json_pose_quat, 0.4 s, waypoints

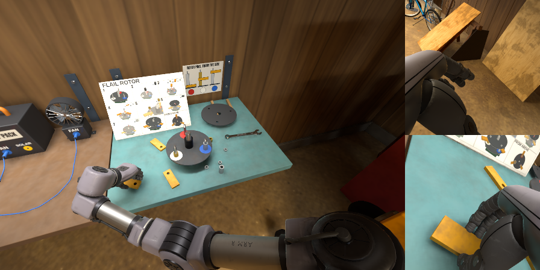R 658 -219 30, 0 0 -100, 33 -95 0, 30, tips 15 25 124, 23 70 125, 5 71 125, -13 71 122, -32 66 109. L 537 459 343, 71 41 -57, 50 -87 0, 96, tips 15 12 123, 26 -105 124, 5 -106 125, -16 -106 122, -40 -102 103. Base. Head -58 45. Camera 203 -69 675, 37 -60 -71, -85 -53 0
{"right": {"position": [0.658, -0.219, 0.030], "rotation": [0.002, -0.986, -0.165, 0.000], "gripper": 0.030, "thumb": [0.015, 0.025, 0.124], "index": [0.023, 0.070, 0.125], "middle": [0.005, 0.071, 0.125], "ring": [-0.013, 0.071, 0.122], "little": [-0.032, 0.066, 0.109]}, "left": {"position": [0.537, 0.459, 0.343], "rotation": [0.120, -0.856, -0.229, -0.447], "gripper": 0.096, "thumb": [0.015, 0.012, 0.123], "index": [0.026, -0.105, 0.124], "middle": [0.005, -0.106, 0.125], "ring": [-0.016, -0.106, 0.122], "little": [-0.040, -0.102, 0.103]}, "base": [0.000, 0.000, 0.000], "head": [-1.016, 0.784]}

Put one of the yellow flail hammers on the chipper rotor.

{"right": {"position": [0.660, -0.218, 0.030], "gripper": 0.015, "thumb": [0.018, 0.052, 0.115], "index": [0.022, 0.054, 0.121], "middle": [0.005, 0.062, 0.123], "ring": [-0.013, 0.067, 0.121]}, "base": [0.031, 0.034, 0.025]}
